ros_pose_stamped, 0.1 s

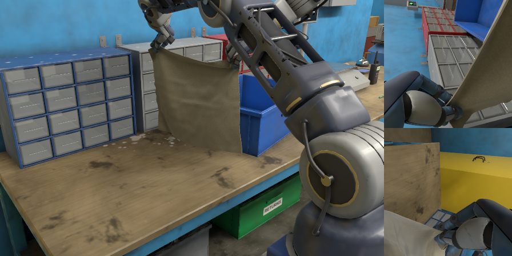R 633 -72 1217, 67 -6 -74, -2 100 -9, 0, tips 13 40 105, 23 41 105, 4 40 106, -11 38 102. L 934 -40 1217, 58 9 -81, -28 96 -9, 0, tips 13 -35 105, 17 -43 106, 3 -37 105, -11 -38 103. Camera 27 586 1393, 71 -60 -38, -65 -76 0
right_pose: {position: {x: 0.6330, y: -0.0723, z: 1.2171}, orientation: {x: -0.024, y: 0.932, z: -0.040, w: 0.359}}
right_gripper: {position: 0.0000}
right_thumb: {thumb_x: 0.0134, thumb_y: 0.0396, thumb_z: 0.1045}
right_index: {index_x: 0.0227, index_y: 0.0407, index_z: 0.1051}
right_middle: {middle_x: 0.0043, middle_y: 0.0403, middle_z: 0.1064}
right_ring: {ring_x: -0.0106, ring_y: 0.0384, ring_z: 0.1022}
left_pose: {position: {x: 0.9344, y: -0.0396, z: 1.2167}, orientation: {x: -0.147, y: 0.940, z: 0.002, w: 0.309}}
left_gripper: {position: 0.0000}
left_thumb: {thumb_x: 0.0132, thumb_y: -0.0353, thumb_z: 0.1047}
left_index: {index_x: 0.0172, index_y: -0.0432, index_z: 0.1056}
left_middle: {middle_x: 0.0025, middle_y: -0.0369, middle_z: 0.1050}
left_ring: {ring_x: -0.0106, ring_y: -0.0385, ring_z: 0.1026}

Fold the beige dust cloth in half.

right_thumb: {thumb_x: 0.0148, thumb_y: 0.0594, thumb_z: 0.0955}
right_index: {index_x: 0.0158, index_y: 0.0293, index_z: 0.0996}
right_middle: {middle_x: 0.0041, middle_y: 0.0322, middle_z: 0.1016}
right_ring: {ring_x: -0.0106, ring_y: 0.0391, ring_z: 0.1022}
left_pose: {position: {x: 0.9344, y: -0.0397, z: 1.2167}, orientation: {x: -0.147, y: 0.940, z: 0.002, w: 0.309}}
left_thumb: {thumb_x: 0.0150, thumb_y: -0.0564, thumb_z: 0.0951}
left_index: {index_x: 0.0163, index_y: -0.0295, index_z: 0.0995}
left_middle: {middle_x: 0.0038, middle_y: -0.0316, middle_z: 0.1020}
left_ring: {ring_x: -0.0106, ring_y: -0.0393, ring_z: 0.1025}
